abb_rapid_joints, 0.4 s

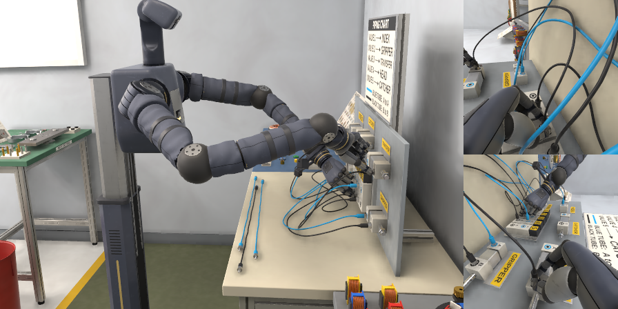R joints 58 49 -45 78 98 -54 -101, 693 -274 243, 77 6 -64, -7 100 0, 0, tips 18 38 124, 16 57 126, 6 44 63, -10 42 56, -22 41 52. L joints 80 19 -114 69 53 -3 -24, 694 -1 73, 76 -6 -65, 8 100 0, 0, tips 17 -35 125, 16 -55 126, 7 -45 63, -10 -42 56, -22 -42 51. Torso joints 770. Base. Camera 472 -1475 604, -12 96 -26, 99 11 -3
T_ROB_R: MoveAbsJ [57.7,48.9,-44.5,78.1,98.2,-53.7,-101.3], vmax, fine, tool0;
T_ROB_R: g_MoveTo 0.0;
T_ROB_R: Set_thumb [17.6,37.7,123.6];
T_ROB_R: Set_index [16.4,57.1,125.7];
T_ROB_R: Set_middle [6.1,44.2,62.9];
T_ROB_R: Set_ring [-10.3,41.8,56.2];
T_ROB_R: Set_little [-21.5,40.7,51.6];
T_ROB_L: MoveAbsJ [79.9,19.0,-113.8,68.7,52.9,-3.1,-24.1], vmax, fine, tool0;
T_ROB_L: g_MoveTo 0.2;
T_ROB_L: Set_thumb [17.0,-35.1,124.7];
T_ROB_L: Set_index [16.4,-55.3,126.2];
T_ROB_L: Set_middle [6.7,-45.2,62.6];
T_ROB_L: Set_ring [-9.9,-42.0,56.3];
T_ROB_L: Set_little [-21.7,-41.6,51.0];
Set_torso [770.0];
Set_base [0.0,0.0,0.0];

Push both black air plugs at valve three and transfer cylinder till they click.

T_ROB_R: MoveAbsJ [56.3,50.6,-44.2,81.3,97.8,-52.7,-99.7], vmax, fine, tool0;
T_ROB_R: g_MoveTo 0.1;
T_ROB_R: Set_thumb [18.1,62.8,112.3];
T_ROB_R: Set_index [21.4,29.0,112.0];
T_ROB_R: Set_middle [6.1,45.2,62.1];
T_ROB_R: Set_ring [-10.3,42.8,55.6];
T_ROB_R: Set_little [-21.5,41.7,50.7];
T_ROB_L: MoveAbsJ [77.6,21.1,-109.1,71.5,49.7,-6.2,-25.1], vmax, fine, tool0;
T_ROB_L: g_MoveTo 0.3;
T_ROB_L: Set_thumb [18.1,-65.9,111.1];
T_ROB_L: Set_index [22.1,-24.9,110.8];
T_ROB_L: Set_middle [6.7,-45.2,62.4];
T_ROB_L: Set_ring [-10.4,-42.5,55.8];
T_ROB_L: Set_little [-21.4,-41.6,50.8];
Set_base [0.7,0.0,0.0];
